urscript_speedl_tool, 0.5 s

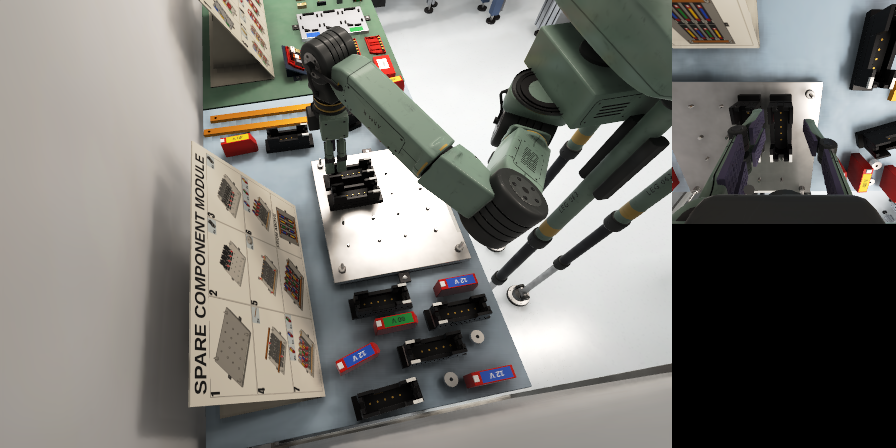R -16 619 521, 1 100 1, -18 0 98, 50. Base. Camera 1596, -1 87 49, 100 2 0

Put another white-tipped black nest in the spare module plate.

speedl(in_tool([0.139, 0.229, 0.009, 0.01, 0.00, 0.02]), a=5)
rq_move(150)
set_base([0.000, 0.000, 0.000])
